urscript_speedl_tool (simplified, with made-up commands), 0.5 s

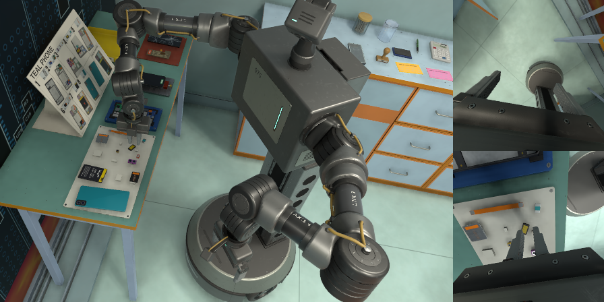R -170 1165 952, -1 100 0, 100 1 -5, 20. L 147 971 432, 0 100 0, -46 0 89, 110. Base. Camera 2011, 12 77 63, 99 -15 0

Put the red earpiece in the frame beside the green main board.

right: speedl(in_tool([-0.066, 0.035, 0.008, -0.01, -0.01, -0.03]), a=5)
right: rq_move(208)
left: speedl(in_tool([0.000, 0.000, 0.000, 0.00, 0.00, 0.00]), a=5)
left: rq_move(0)
set_base([0.000, 0.000, 0.000])
